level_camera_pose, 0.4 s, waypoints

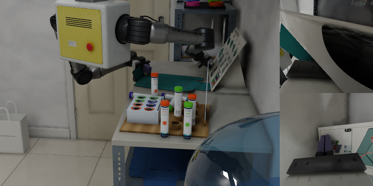R 403 623 2231, 62 64 46, 72 -70 1, 0. L 49 623 2135, 59 16 -79, 80 -2 60, 0. Base. Camera 1528, 0 34 94, 100 0 0
R601656808562564546572430501000 L512656784559516421580498560000 B500500500

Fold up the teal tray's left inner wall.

R603657811560565546572431502005 L513656786559517421580499560000
